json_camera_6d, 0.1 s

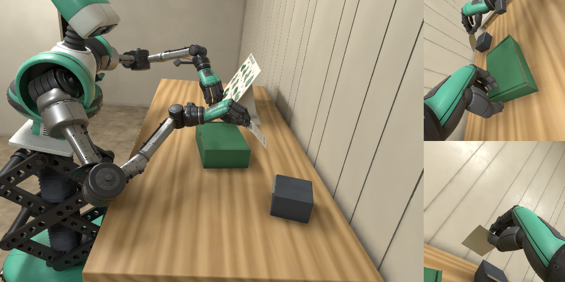R 109 -63 1027, 84 51 20, 55 -74 -39, 0, tips 15 40 124, 21 53 125, 4 52 125, -13 50 121, -27 49 110. L -11 -161 1311, 12 90 43, -37 -36 86, 32, tips 15 -23 125, 21 -70 126, 4 -71 126, -13 -71 122, -28 -73 109. Base. Camera 589, 9 -89 -44
{"right": {"position": [0.109, -0.063, 1.027], "rotation": [0.049, -0.439, 0.897, 0.547, -0.740, -0.391], "gripper": 0.000, "thumb": [0.015, 0.040, 0.124], "index": [0.021, 0.053, 0.125], "middle": [0.004, 0.052, 0.125], "ring": [-0.013, 0.050, 0.121], "little": [-0.027, 0.049, 0.110]}, "left": {"position": [-0.011, -0.161, 1.311], "rotation": [-0.922, 0.259, -0.288, -0.369, -0.361, 0.857], "gripper": 0.032, "thumb": [0.015, -0.023, 0.125], "index": [0.021, -0.070, 0.126], "middle": [0.004, -0.071, 0.126], "ring": [-0.013, -0.071, 0.122], "little": [-0.028, -0.073, 0.109]}, "base": [0.000, 0.000, 0.000]}

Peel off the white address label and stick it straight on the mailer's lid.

{"right": {"position": [0.085, -0.088, 1.070], "rotation": [-0.021, -0.445, 0.895, 0.548, -0.754, -0.362], "gripper": 0.000, "thumb": [0.015, 0.043, 0.123], "index": [0.021, 0.050, 0.124], "middle": [0.005, 0.050, 0.125], "ring": [-0.012, 0.051, 0.121], "little": [-0.027, 0.049, 0.110]}, "left": {"position": [-0.011, -0.161, 1.312], "rotation": [-0.922, 0.258, -0.288, -0.369, -0.361, 0.857], "gripper": 0.032, "thumb": [0.015, -0.024, 0.125], "index": [0.021, -0.070, 0.126], "middle": [0.004, -0.070, 0.126], "ring": [-0.013, -0.072, 0.122], "little": [-0.028, -0.073, 0.109]}, "base": [0.000, 0.000, 0.000]}
